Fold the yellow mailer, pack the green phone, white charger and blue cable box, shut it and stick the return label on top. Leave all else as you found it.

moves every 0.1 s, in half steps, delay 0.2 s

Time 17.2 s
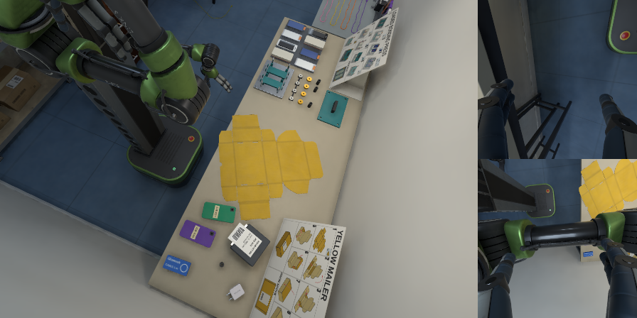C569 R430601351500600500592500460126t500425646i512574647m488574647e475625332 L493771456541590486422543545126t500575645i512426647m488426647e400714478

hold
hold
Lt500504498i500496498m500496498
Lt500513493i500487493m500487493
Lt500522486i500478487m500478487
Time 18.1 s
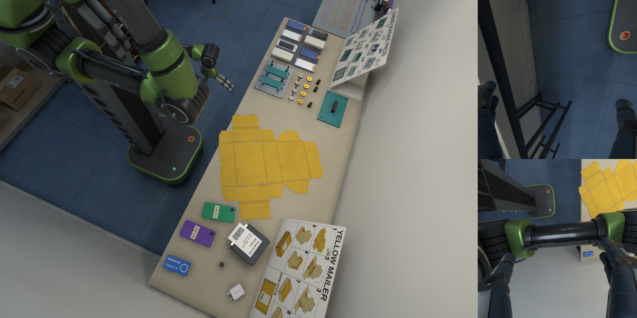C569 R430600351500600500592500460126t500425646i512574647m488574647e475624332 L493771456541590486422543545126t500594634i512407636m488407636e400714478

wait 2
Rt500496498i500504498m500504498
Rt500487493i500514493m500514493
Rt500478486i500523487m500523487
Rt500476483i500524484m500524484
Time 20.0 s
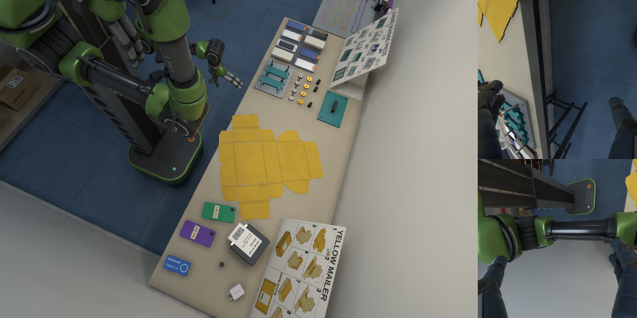C569 R437594348452585522578552466126t500417641i512583641m488583641e473641331 L508756447555581481430557542126t500584640i512417641m488417641e410717478

R569440466540500583500t500505502i500495502m500495502 L571424442486502478500t500499501i500503501m500503501
R581440459542502584500t500514505i500488505m500488505 L572430438488500480500t500495502i500506502m500506502
R594442453542502584500t500498500i500500501m500500501 L573440432488500484500t500500501i500500501m500500501
R607446446542504584500t500495499i500502500m500502500 L575458424489502491500i500499500m500499500
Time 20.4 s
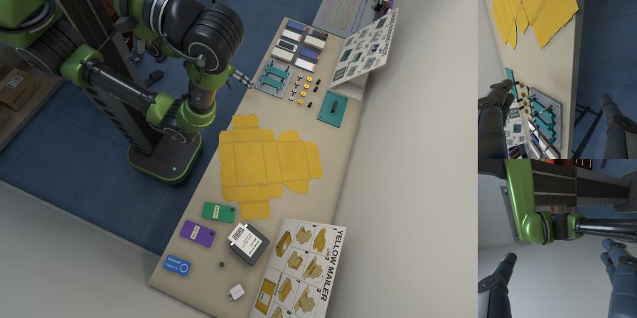C569 R446584343420546537543589483126t500429646i512573646m488573646e470654332 L521743437565571475439569538126t500575645i512426646m488426646e420719475

R618452441542504584500 L578476419
R630462437542504584500 L579490413494502501500
R639472432541504581500 L577496408496502504500
R645486431541504581500 L574498406495502505500
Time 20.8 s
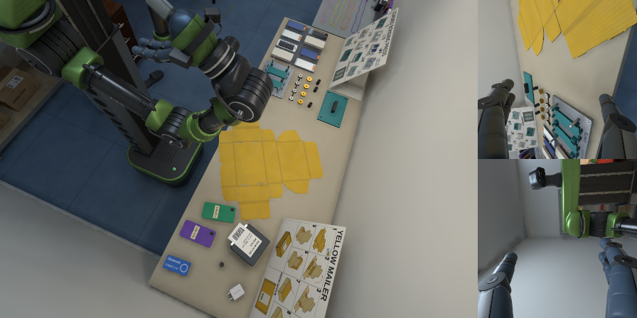C569 R461574336410499544501600504126t500427647i512572647m488572647e466664332 L533735426570565471444575534126t500575646i512426647m488426647e434720469

R645498429539504577500 L570498404497502508500
R643512430535504575500 L564496399499502510500
R639520432532502568500 L560496398499502510500
R630530437531502564500 L552494403501502510500
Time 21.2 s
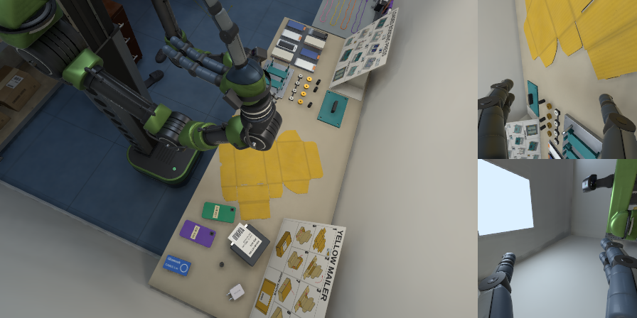C569 R486569324425447539455585528126t500425646i512573647m488573647e462673334 L547734410568566469442575533126t500575646i512426647m488426647e451717459

R615534445528502556500 L540494418501502510500
R574526467518502538500 L524492447
R534512486
hold
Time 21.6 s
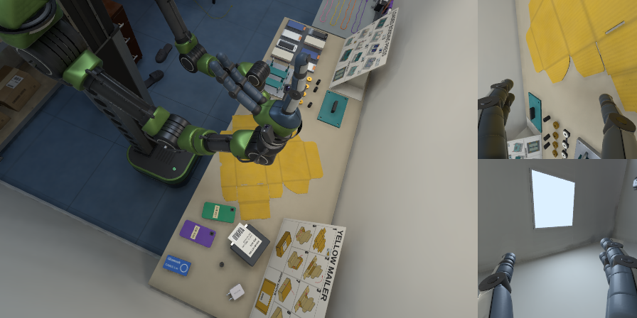C569 R514573310457413525425549544126t500425646i512573647m488573647e459678335 L558734390563571468437570533126t500575646i512426647m488426647e466711447

hold
hold
hold
hold
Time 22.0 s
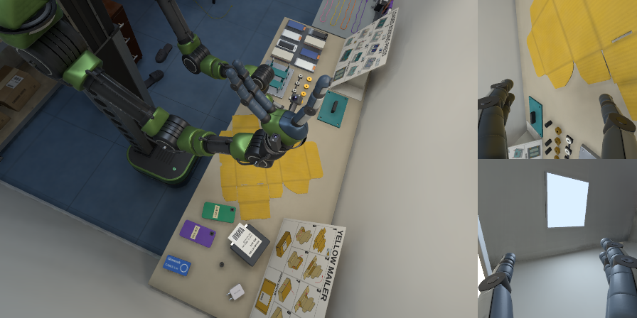C569 R519575308465409522421541546126t500425646i512573647m488573647e458679335 L559733387562572468436569534126t500575646i512426647m488426647e468709445

R498496502
R496494504
hold
hold
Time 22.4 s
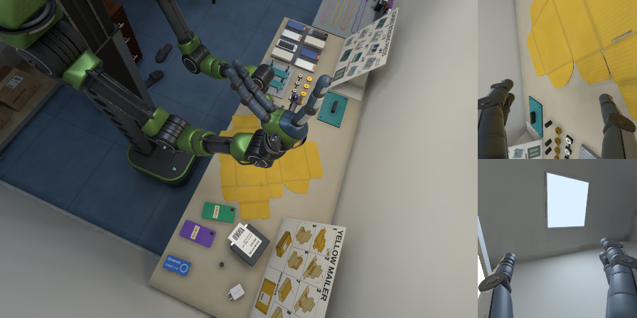C569 R519575308465409522421541546126t500425646i512573647m488573647e458679335 L560734387562572468436570534126t500575646i512426647m488426647e468709445

hold
hold
R498500502500500502500
R504500498502502504500
R513504493505502509500
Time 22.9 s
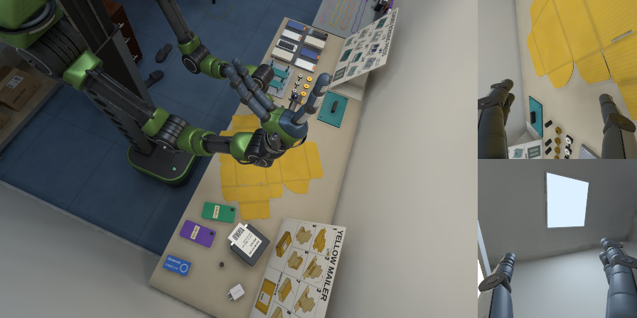C569 R519574308465409522421541546126t500425646i512573647m488573647e458679335 L560734387562572468437570534126t500575646i512426647m488426647e468709445

R528510487508504517500
R545518479513504526500
R560526473516506534500
R574538467519506543500
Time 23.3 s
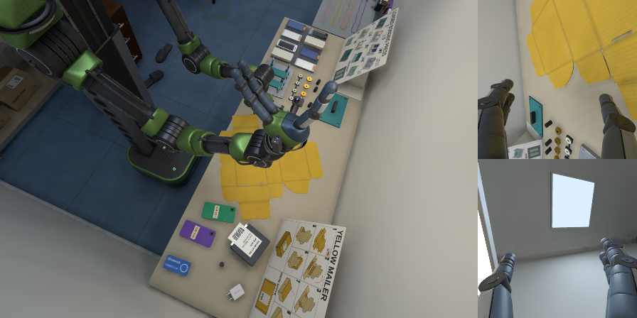C569 R521575307469407520420536548126t500425646i512573647m488573647e458680335 L559733387562572468437570534126t500575646i512426647m488426647e468709445

R589554464520506551500
R599572463521504559500
R607592464522504565500
R612614469522502571500
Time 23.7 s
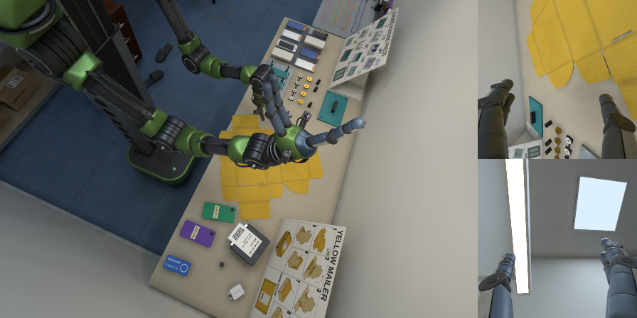C569 R537582300497400509416508554126t500425646i512573647m488573647e456682336 L560734387562572468437570534126t500575646i512426647m488426647e468709445

R613636479519498577500
R608660491518492583500
R598680504516488586500
R584696518516482588500
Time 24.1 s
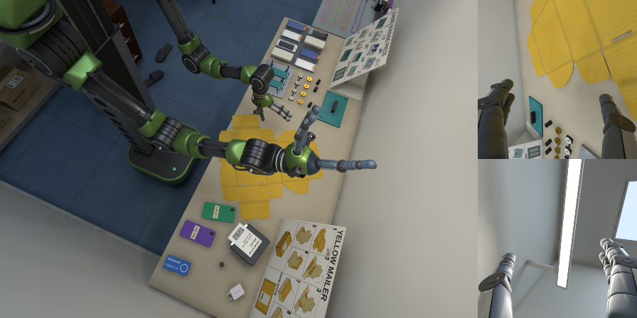C569 R555600294533406498420471553126t500425646i512573647m488573647e453687338 L560734387562572468437570534126t500575646i512426647m488426647e468709445

R571708533514478588500
R554712539518476589500
R538714535522478587500
R519710522526482586500
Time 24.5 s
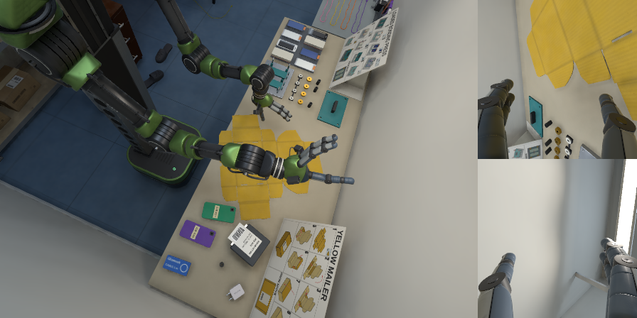C569 R574638297579439496446426540126t500425646i512573647m488573647e448693340 L559733387562572468437570534126t500575646i512426647m488426647e468709445

R503704508530492584500
R486692496533500582500
R471676491533508578500
R457658489529512574500
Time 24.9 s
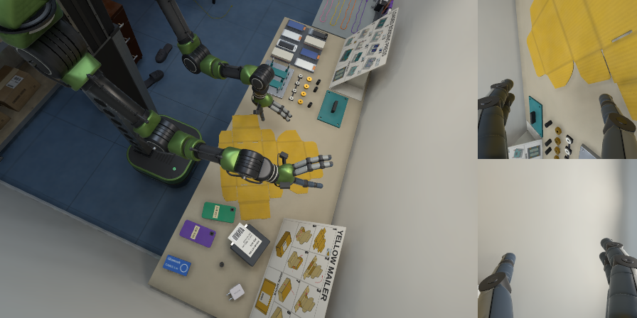C569 R578676300599486498487404523126t500425646i512573647m488573647e446695341 L560734387562572468437570534126t500575646i512426647m488426647e468709445

R447638490526514570500
R440618493521514561500
R440598495518514552500
R446576496515512544500
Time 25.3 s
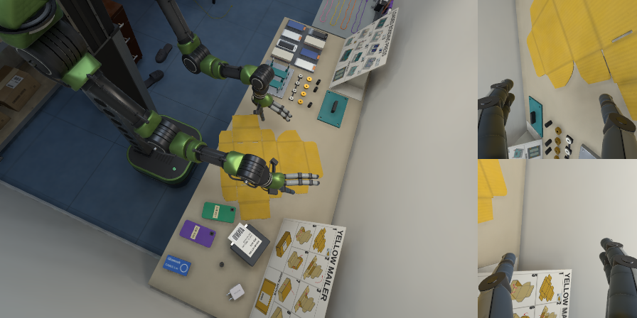C569 R571705298595530493530405505126t500425646i512573647m488573647e447694340 L560734387562572468437570534126t500575646i512426647m488426647e468709445

R456556497510510535500
R468536498507508525500
R480520500504504515500
R490506501
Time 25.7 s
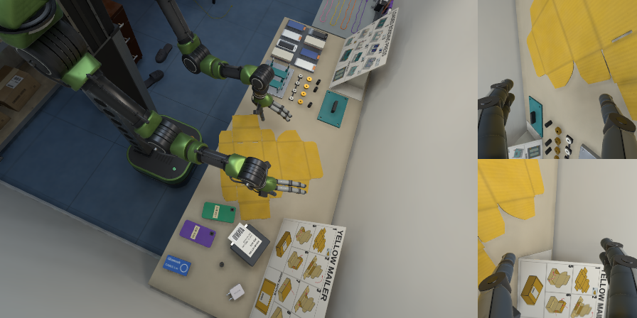C569 R562718297585551490551414495126t500425646i512573647m488573647e448693339 L559733387562572468437570534126t500575646i512426647m488426647e468709445

hold
hold
R504514500 L502514502
R512532499 L504528504
R527560497 L507544505
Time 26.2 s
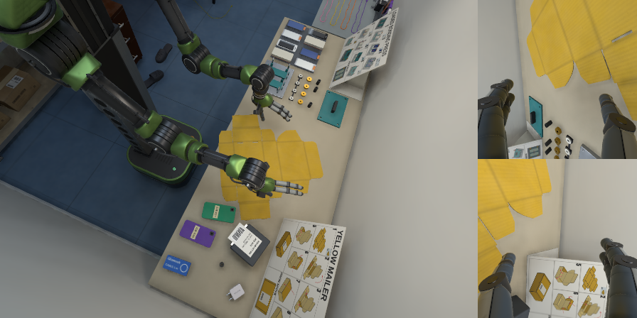C569 R560721297581557489557418492126t500425646i512573647m488573647e448692339 L560734387562572468437570534126t500575646i512426647m488426647e468709445

R535580494500500502500 L507548505
R535586494 L505544505
R529580495 L502534502
R516562498 L498526502498498500500
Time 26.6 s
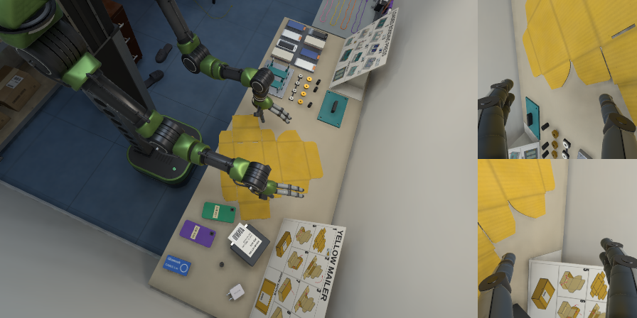C569 R564729296581557490557418492126t500425646i512573647m488573647e450689338 L561740388562572468436569534126t500575646i512426647m488426647e468709446

R506546501 L496524502
R498534502 L496524502
R498528502 L498522502
R498524502 L498516502
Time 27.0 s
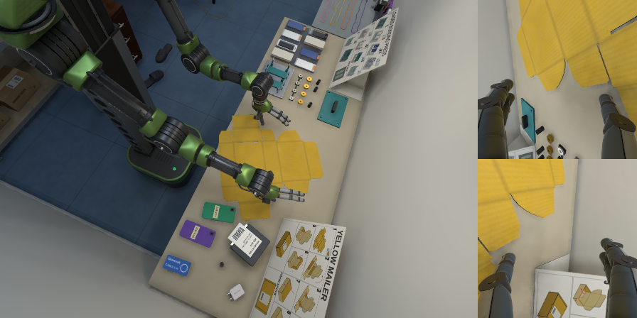C569 R568742295581558490557418492126t500425646i512573647m488573647e455684337 L561746388562572468436570533126t500575646i512426647m488426647e467710447

R498518502 L500516500
R498514502 Lt500502499
Rt500498499 Lt500503498
Rt500496498
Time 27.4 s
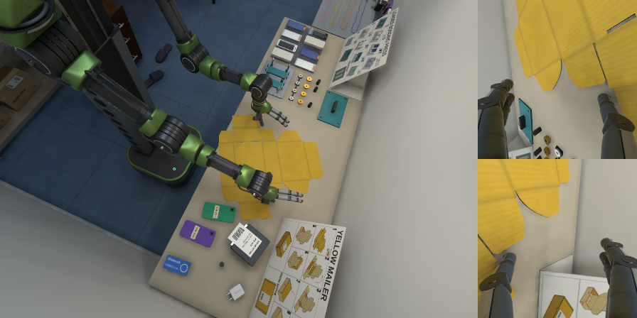C569 R568745295581558489557418493126t500426647i512573647m488573647e456682336 L561747388562572468436569533126t500573647i512426647m488426647e467710447

Lt500505497
Rt500495497 L502512500
Rt500494497 Lt500506497
R498508504 L498508500
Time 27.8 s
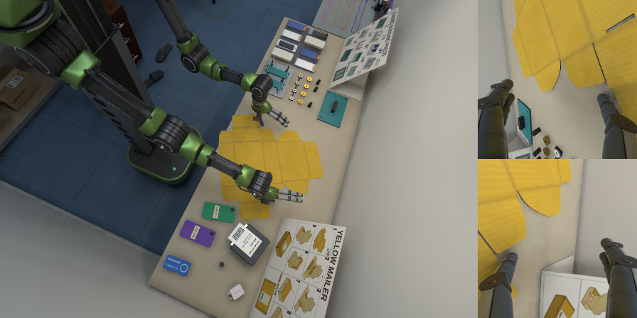C569 R568746295580559490558419492126t500428647i512573647m488573647e457681336 L561748388561573469435568533126t500572646i512426647m488426647e467709446

R495506505t500493497 L494506501t500507498
R489502511t500493497 L490502503
R484498518t500492497 L485498508t500507497
R480498532 L483500524498502498500t500508496
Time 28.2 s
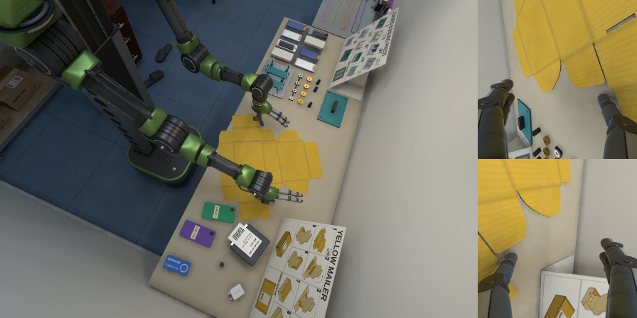C569 R568746295580559489558419492126t500428646i512573647m488573647e456682336 L561748388561573469435568533126t500573646i512426647m488426647e467710447

R478498546500502498500t500492497 L485500541t500508496
R481502556500502500500t500493497 L490500553
R483504558 L493502556
R487504559t500496498 L496502554
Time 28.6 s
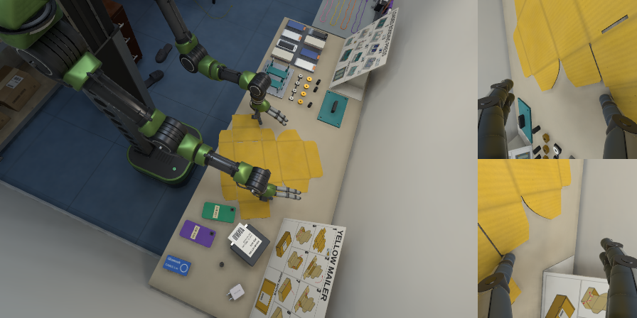C569 R566745299581558489558419493126t500424645i512573647m488573647e452689339 L559747391561572468436569533126t500576645i512426647m488426647e464712449

R487504555 L498504550t500503499
R489504545502502500500t500497498 L497504540500502500500t500502499
R490504533 L497504528t500502500
Rt500498498 L498504516t500502500
